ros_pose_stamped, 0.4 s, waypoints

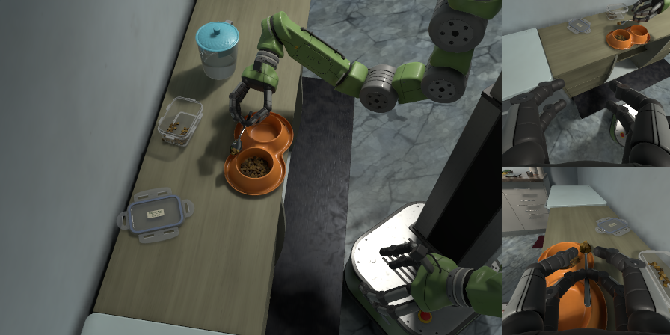R 487 -426 98, 77 48 -42, 55 -83 6, 22, tips 18 -19 146, 18 19 147, -18 6 143, -18 -7 142. L 560 101 227, 25 -68 -69, -94 -34 -1, 64, tips 18 40 147, 18 -40 147, -18 -40 146, -18 40 146. Camera 969 273 1128, -33 -46 -82, -81 59 0
right_pose: {position: {x: 0.4870, y: -0.4259, z: 0.0984}, orientation: {x: -0.801, y: -0.259, z: -0.523, w: 0.133}}
right_gripper: {position: 0.0218}
right_thumb: {thumb_x: 0.0184, thumb_y: -0.0190, thumb_z: 0.1465}
right_index: {index_x: 0.0184, index_y: 0.0188, index_z: 0.1467}
right_middle: {middle_x: -0.0184, middle_y: 0.0060, middle_z: 0.1426}
right_ring: {ring_x: -0.0184, ring_y: -0.0066, ring_z: 0.1423}
left_pose: {position: {x: 0.5600, y: 0.1009, z: 0.2268}, orientation: {x: 0.751, y: -0.529, z: 0.326, w: 0.224}}
left_gripper: {position: 0.0645}
left_thumb: {thumb_x: 0.0184, thumb_y: 0.0403, thumb_z: 0.1467}
left_index: {index_x: 0.0184, index_y: -0.0402, index_z: 0.1466}
left_middle: {middle_x: -0.0184, middle_y: -0.0403, middle_z: 0.1464}
left_ring: {ring_x: -0.0184, ring_y: 0.0403, ring_z: 0.1463}

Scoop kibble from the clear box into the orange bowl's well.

right_pose: {position: {x: 0.4686, y: -0.3860, z: 0.0903}, orientation: {x: -0.785, y: -0.305, z: -0.513, w: 0.164}}
right_gripper: {position: 0.0217}
right_thumb: {thumb_x: 0.0184, thumb_y: -0.0191, thumb_z: 0.1470}
right_index: {index_x: 0.0184, index_y: 0.0192, index_z: 0.1470}
right_middle: {middle_x: -0.0184, middle_y: -0.0124, middle_z: 0.1317}
right_ring: {ring_x: -0.0184, ring_y: 0.0118, ring_z: 0.1315}
left_gripper: {position: 0.0649}
left_thumb: {thumb_x: 0.0184, thumb_y: 0.0398, thumb_z: 0.1467}
left_index: {index_x: 0.0184, index_y: -0.0405, index_z: 0.1466}
left_middle: {middle_x: -0.0184, middle_y: -0.0409, middle_z: 0.1464}
left_ring: {ring_x: -0.0184, ring_y: 0.0409, ring_z: 0.1463}
